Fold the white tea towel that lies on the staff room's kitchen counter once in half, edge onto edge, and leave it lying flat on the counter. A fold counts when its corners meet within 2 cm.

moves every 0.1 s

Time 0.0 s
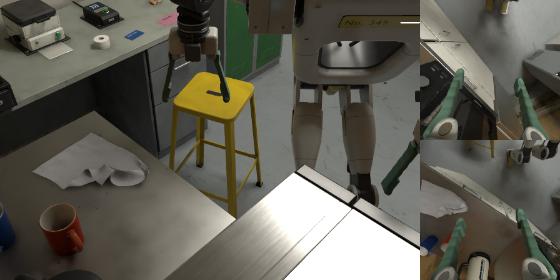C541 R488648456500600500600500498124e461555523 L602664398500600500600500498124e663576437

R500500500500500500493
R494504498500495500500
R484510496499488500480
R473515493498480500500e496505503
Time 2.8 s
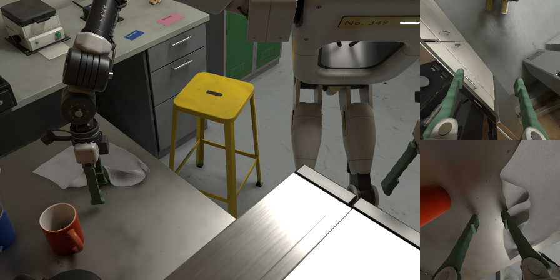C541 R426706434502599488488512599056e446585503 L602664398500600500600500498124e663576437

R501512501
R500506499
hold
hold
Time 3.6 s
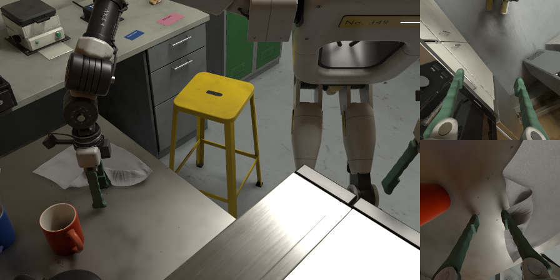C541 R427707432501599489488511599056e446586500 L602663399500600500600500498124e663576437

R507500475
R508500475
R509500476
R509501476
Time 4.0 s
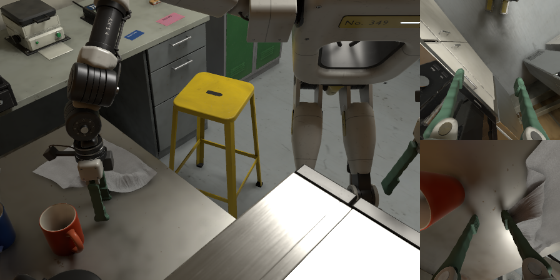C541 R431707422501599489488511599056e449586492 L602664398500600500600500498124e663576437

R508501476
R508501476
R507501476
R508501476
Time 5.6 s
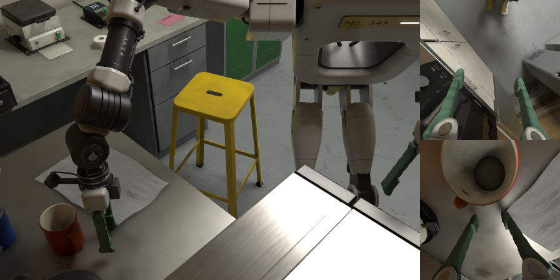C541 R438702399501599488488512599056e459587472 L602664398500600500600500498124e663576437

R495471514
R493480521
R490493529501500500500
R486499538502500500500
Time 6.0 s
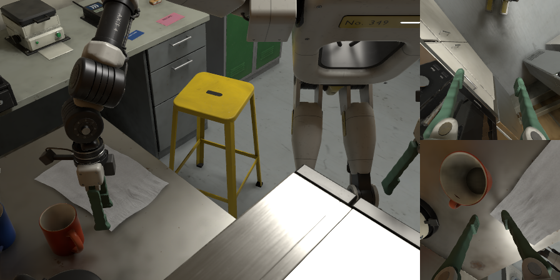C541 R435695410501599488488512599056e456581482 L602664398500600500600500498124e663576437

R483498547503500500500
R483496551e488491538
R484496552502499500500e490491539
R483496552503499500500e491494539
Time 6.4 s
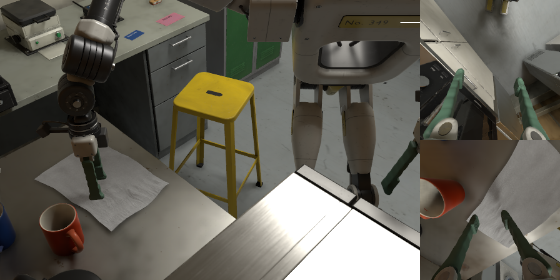C541 R428694432501600491487510599056e450578499 L602664398500600500600500498124e663576437

R482497552503500501500
R482498551503500501500
R482498552503500500500
R482499552503499500500
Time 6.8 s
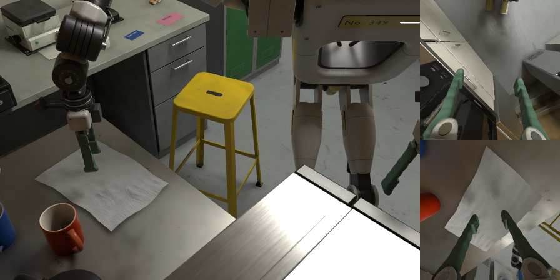C541 R420693454501600494487507599056e447576516 L602664398500600500600500498124e663576437

R483502552503499501500
R483506551503500501500
R483509549503500500500
R486508539
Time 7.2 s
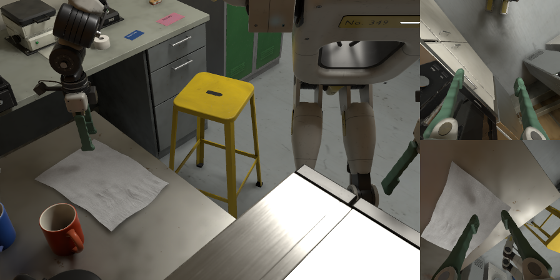C541 R412696476501600497486503599056e448573527 L602664398500600500600500498124e663576437

R491507526
R496504513
hold
R500500500
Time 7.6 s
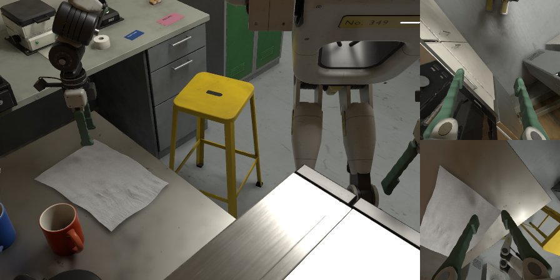C541 R411697480501600497486503599056e449573530 L602664398500600500600500498124e663576437

R500500500501500500500
hold
hold
R502509500
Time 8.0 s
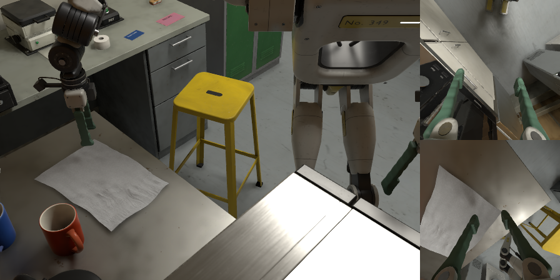C541 R411697480500600498486502599056e449573530 L602664398500600500600500498124e663576437

R503518500
R502522500
R500519500
R500516500
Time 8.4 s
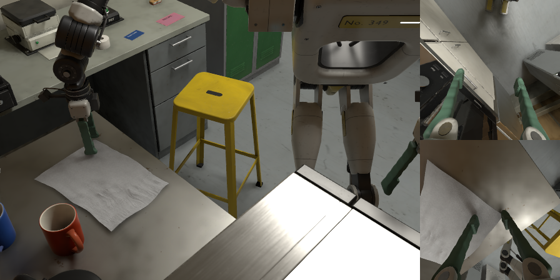C541 R411706481501600498486502599056e446578529 L602664398500600500600500498124e663576437

R500511500500501501486
R500506498
R501504497500500500473
R501504496
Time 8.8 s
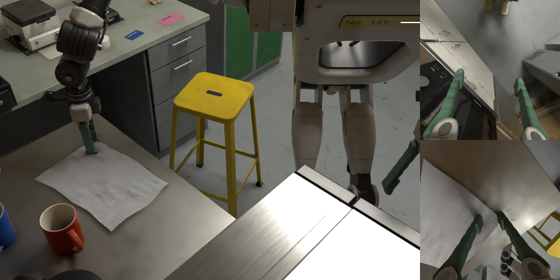C541 R412708480500600499487501599030e445580528 L602664398500600500600500498124e663576437

R500503495499500500490
R500504495499500500490
R501504496499500500490
R501504496500500499490
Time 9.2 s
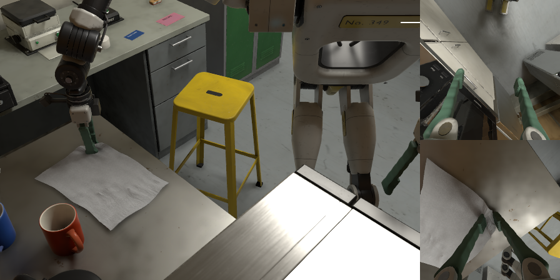C541 R412708479500600498487502599013e445581527 L602664398500600500600500498124e663576437

R501504496500499499492
hold
R500503499500500500497
hold
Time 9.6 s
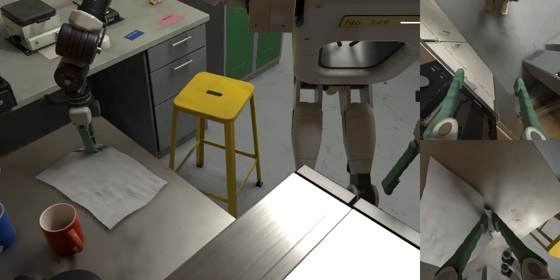C541 R412709478500600498487502599002e444581526 L602664398500600500600500498124e663576437

hold
hold
hold
R501495496500498501500
R501483488500495504500
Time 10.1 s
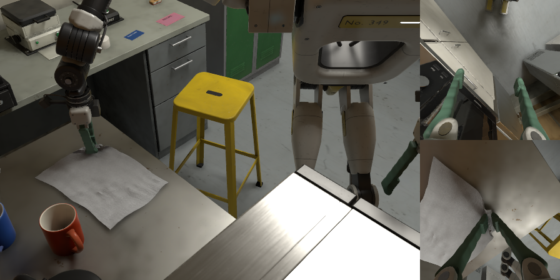C541 R412707476499600498485502599002e445581526 L602664398500600500600500498124e663576437

R502474482500490505500
R504473481500485506500
R505479484501482505500
R504484487501482505500
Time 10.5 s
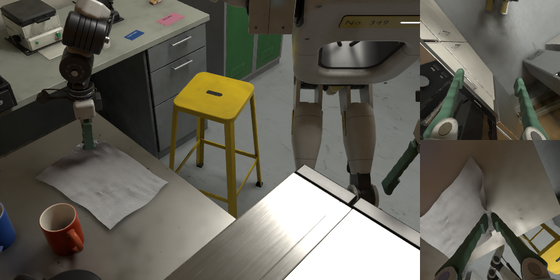C541 R413697469492600498466499594002e448573524 L602664398500600500600500498124e662576437

R504489490501481504500
R506492491502481504500
R507494491502481504500
R508497491502481504500
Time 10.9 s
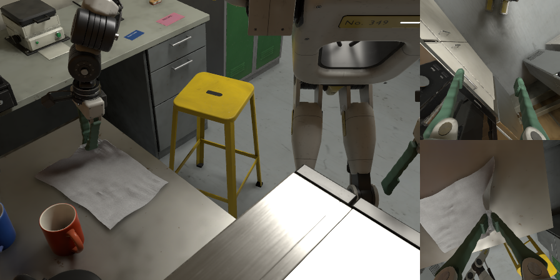C541 R416693465485599497438493578002e451569521 L602664398500600500600500498124e663576437

R508499491503482504500
R508500491503482504500
R509501491503481504500
R510500492503481504500e507492487
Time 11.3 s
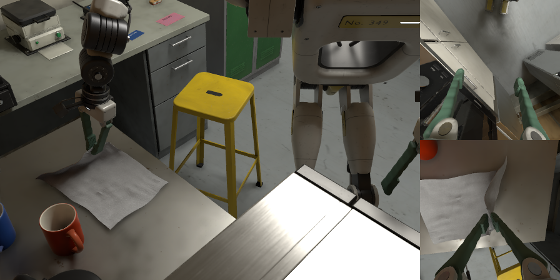C541 R420694461480598497420485558002e453566516 L602664398500600500600500498124e663576437

R511500491504482504500
R513500490504482503500
R515502489504482503500
R517504489504481502500
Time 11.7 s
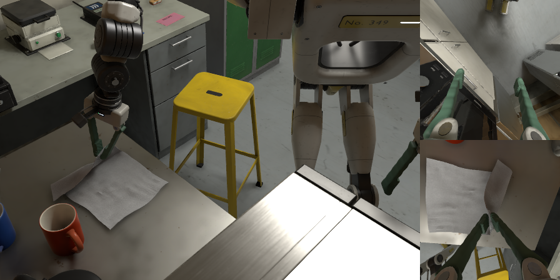C541 R426694457476597497408478533002e456563509 L602664398500600500600500498124e663576437

R520506488504482502500
R524508486504483501500
R527509485504486501500
R529510485502490500500
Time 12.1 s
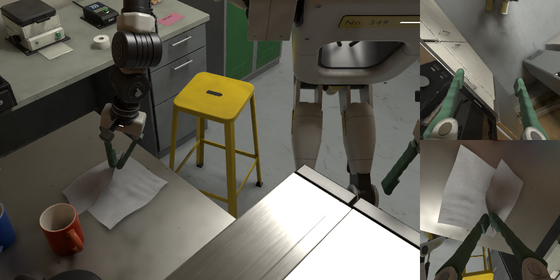C541 R435697451474597497404475511002e458563501 L602664398500600500600500498124e663576437

R530510486501493500500
R530509487501495500500
R524507490
R512504495
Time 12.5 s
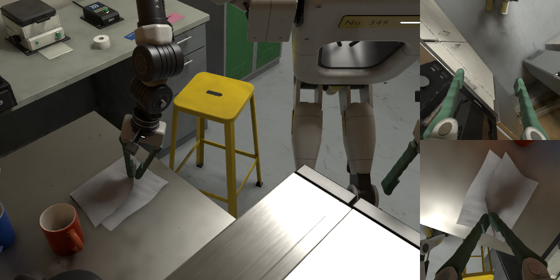C541 R448701446474596497403474503002e461565492 L602664398500600500600500498124e662576437

hold
hold
hold
hold
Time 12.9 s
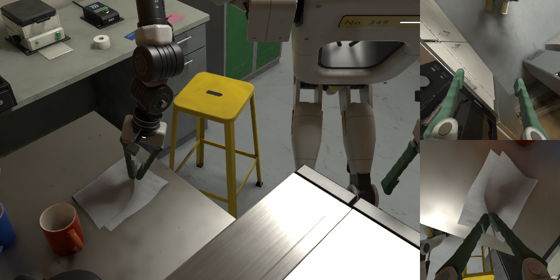C541 R448701446474597496403475503002e461565491 L602664398500600500600500498124e663576437

hold
R507505498
R514511497e499509489
R518511495e496514489
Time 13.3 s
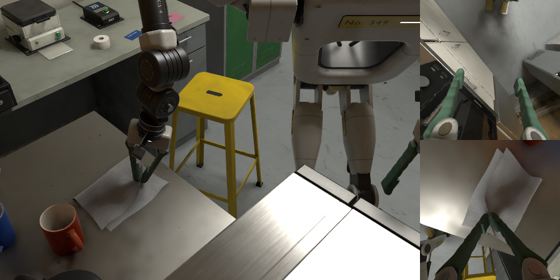C541 R451703445474597497403474503002e461567489 L602664398500600500600500498124e663576437

R518508494e497511491
R511504495500499500500
hold
R501500500
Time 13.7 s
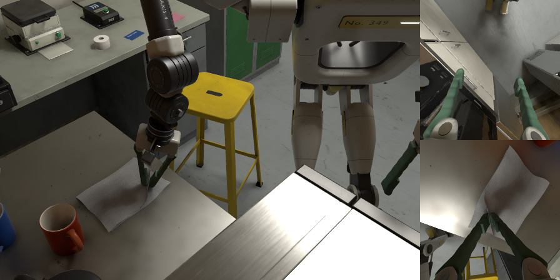C541 R456705443474597496403474503002e460570486 L602664398500600500600500498124e663576437

hold
hold
R503500501
R506499502500500500514
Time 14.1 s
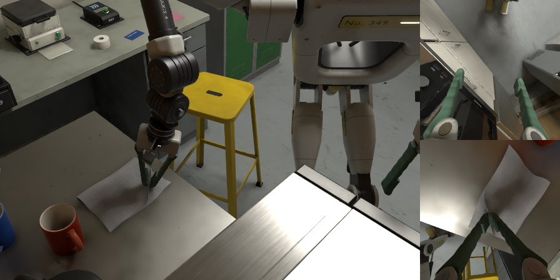C541 R457706444474597496403474503002e460569486 L602664398500600500600500498124e663576437

R505496502
R502494501500500500532
R500493500
R500493500500500500540
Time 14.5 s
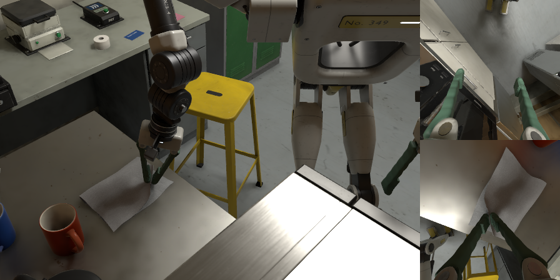C541 R458703444474597496403474503002e461568487 L602664398500600500600500498124e663576437

R500491500500500500540
R500489500501500500540
R500486500501500500539
R500486500
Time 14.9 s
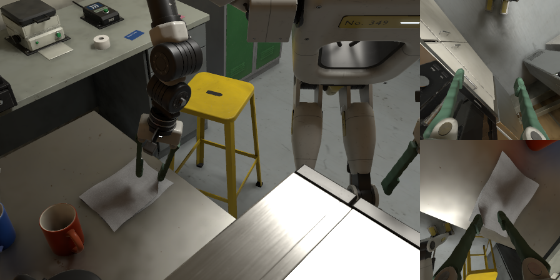C541 R458698444474597497403474503045e462565489 L602664398500600500600500498124e663576437

R500491500
hold
hold
hold
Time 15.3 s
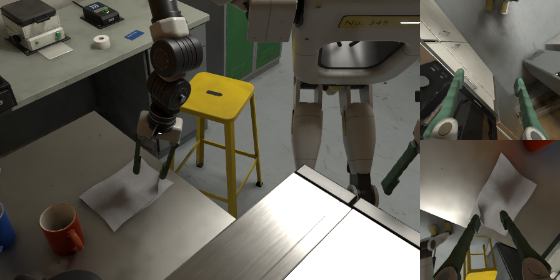C541 R458696444474597497403474503050e462563491 L602664398500600500600500498124e663576437

hold
hold
R497496501499500493490
R493494501499500486480
R485502500499500482500
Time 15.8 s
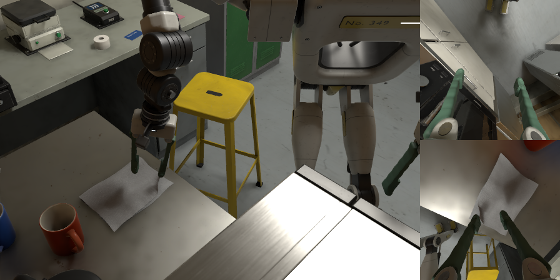C541 R457695444481598496402481503050e458565498 L603664398500600500600500498124e663577437

R480511498500499483500
R484519497500500490500
R493522498
R507518500
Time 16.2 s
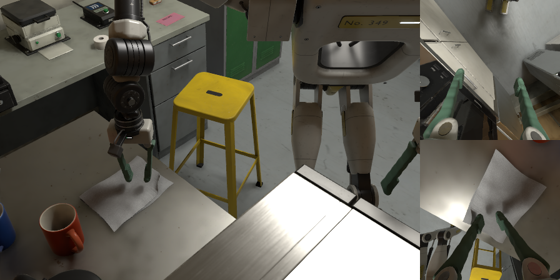C541 R450702443500600496400501503030e451574503 L602664398500600500600500498124e663577437

R516511502
R518506503
R516504502
R514504501
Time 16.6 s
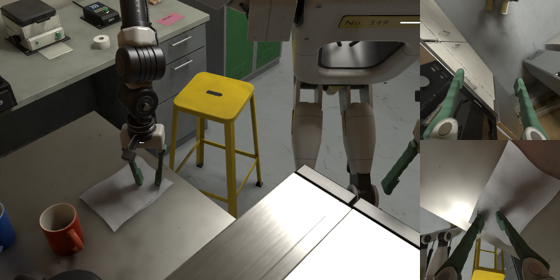C541 R457706444500600496400500503030e451575501 L602664398500600500600500498124e663576437

R512504501
R507504500
R503505500
R501504501
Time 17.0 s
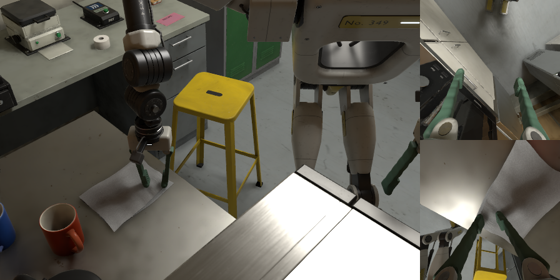C541 R460707444499600496400500503030e451576499 L602664398500600500600500498124e663576437

hold
hold
hold
R500502500
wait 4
R500500500
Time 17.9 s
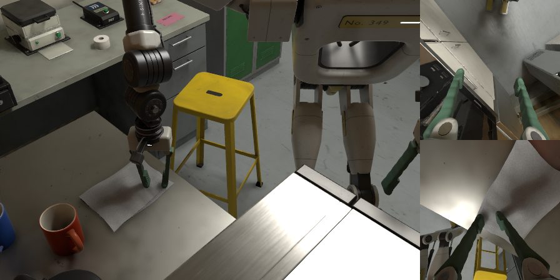C541 R460707444500600496400500503030e451576499 L602664398500600500600500498124e663577437

R500494500
R500485501500500500531
R503474504
R506467507500500500540
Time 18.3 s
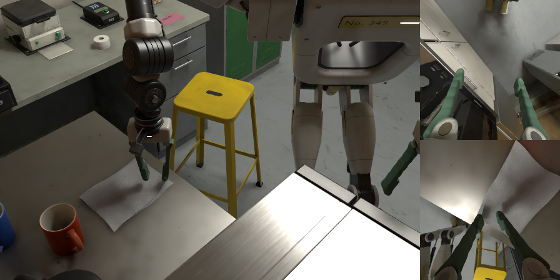C541 R461699445500600496400500503037e452572503 L602664398500600500600500498124e663577437

R508465509500500500540e511475518
R508466509500500500540
R508466508501500500540
R507469508501500500540
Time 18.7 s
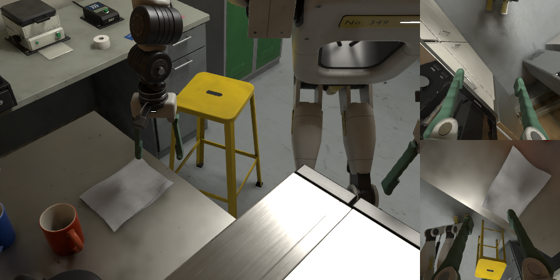C541 R465684449499600496400499503093e457562511 L602664398500600500600500498124e663576437

R504480505501500500538
hold
hold
hold
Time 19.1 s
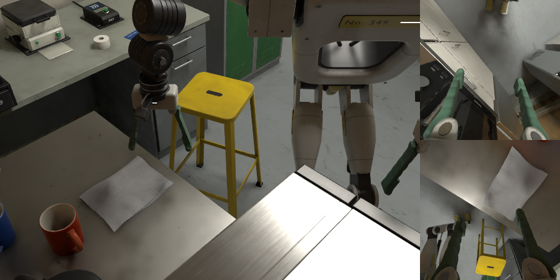C541 R465681450500600496400500503124e459559514 L602664398500600500600500498124e663576437

hold
hold
R496516494501500500473
R492534489502500500460
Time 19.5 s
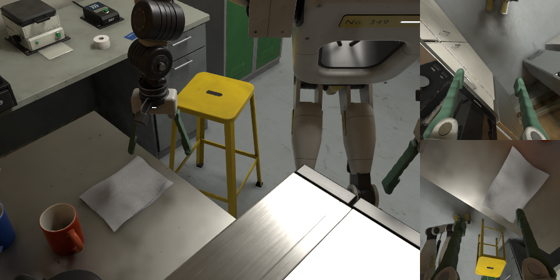C541 R464686449499600497400500503123e458560511 L603663399500600500600500498124e663576437

R489542487503500499460
R490540487502500499460
R494532493501500500464
R499523498
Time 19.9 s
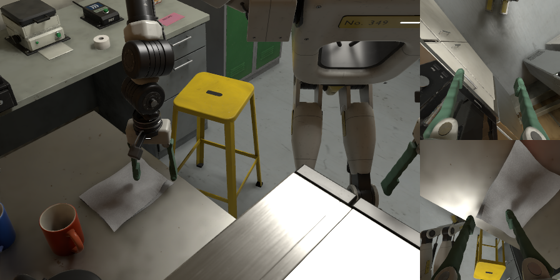C541 R461700445501600501400501503078e454571498 L602664398500600500600500498124e663576437

R500517499
R500515500
R500510500
hold
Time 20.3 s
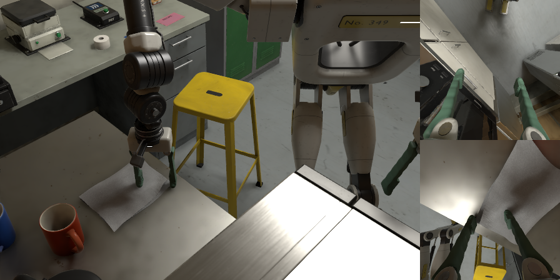C541 R461707444500600501400500503070e452575496 L602664398500600500600500498124e663576437

hold
R500499500499500500476
hold
hold
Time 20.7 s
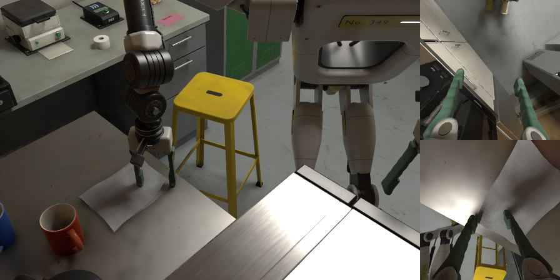C541 R461707444500600500400500503067e452575496 L602664398500600500600500498124e663576437

hold
hold
hold
R500500500500500500480
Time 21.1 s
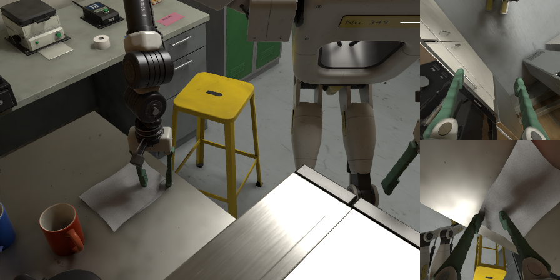C541 R461707444500600500400500503044e452575496 L602664398500600500600500498124e663576437

hold
R500500500
hold
R500500500500500500484
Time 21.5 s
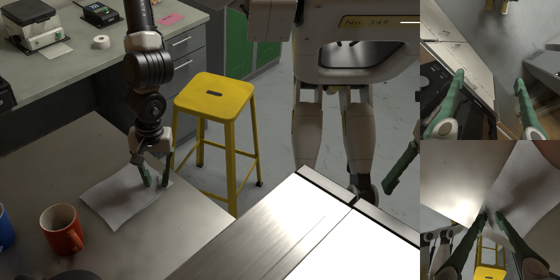C541 R461707444500600500400500503024e452575496 L602664398500600500600500498124e663576437

hold
R500500500
hold
R500500500500500500490
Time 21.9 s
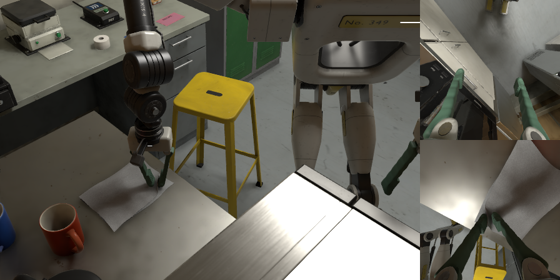C541 R461707444500600500400500503008e452575496 L602664398500600500600500498124e663576437

R500501500
hold
R501498500
R503495499
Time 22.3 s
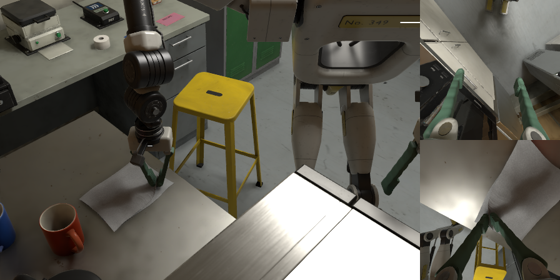C541 R461706444500600500400500503001e452575497 L602664398500600500600500498124e663576437

R505495499
R506497499
R505499499
hold
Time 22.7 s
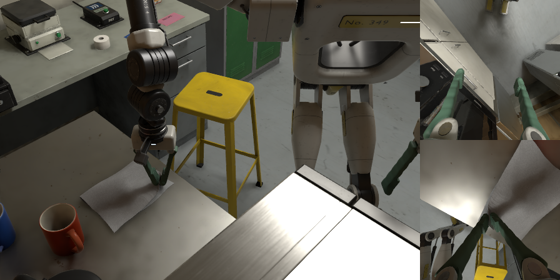C541 R463705444500600500400500503001e453574496 L602664398500600500600500498124e663576437

R500500500
hold
hold
R502500501
R504501501500500500514
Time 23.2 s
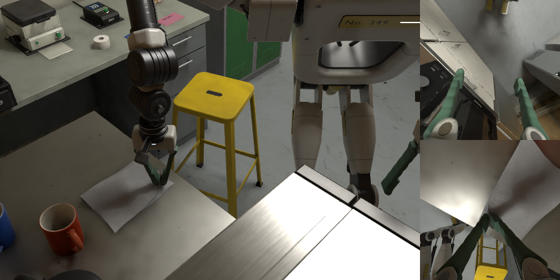C541 R464705444500600500400500503001e453574496 L602664398500600500600500498124e663576437

R504501501
hold
hold
R499499500500500500518
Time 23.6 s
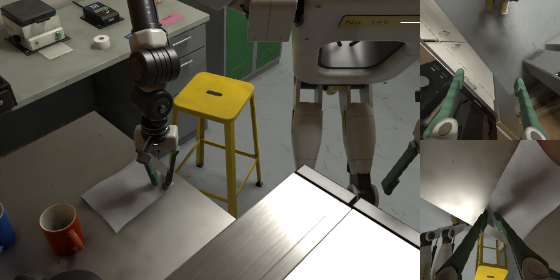C541 R465705444500600500400500503016e453574496 L602664398500600500600500498124e663576437

R499498500
R500496500500500500517
R500493500
R500491500
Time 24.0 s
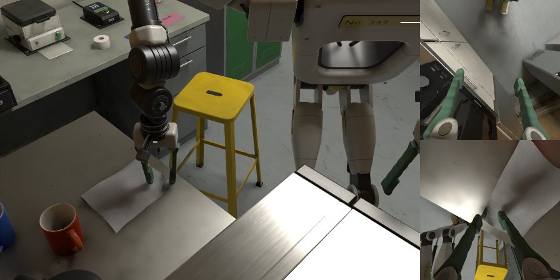C541 R465704444500600500400500503040e453573497 L602664398500600500600500498124e663576437

R500487500
R500485500
R500489500
hold
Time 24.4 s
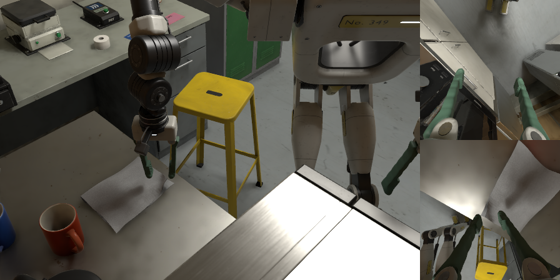C541 R465698444500600499400500503040e454570499 L602664398500600500600500498124e663576437

R500500500
hold
R498500500501500500490
R487502500
